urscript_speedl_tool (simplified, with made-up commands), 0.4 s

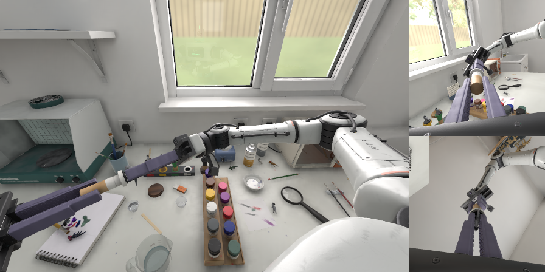R -164 264 236, -82 0 -57, 37 -76 -53, 10. L -228 265 191, 82 0 57, 57 0 -82, 22. Base. Head -35 34. Camera 581, 0 56 83, 100 0 0

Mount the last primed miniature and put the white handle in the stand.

right: speedl(in_tool([0.000, 0.000, 0.000, 0.00, 0.00, 0.00]), a=5)
right: rq_move(255)
left: speedl(in_tool([0.000, 0.000, 0.000, 0.00, 0.00, 0.00]), a=5)
left: rq_move(164)
set_base([0.000, 0.000, 0.000])
set_head([0.00, 0.00])
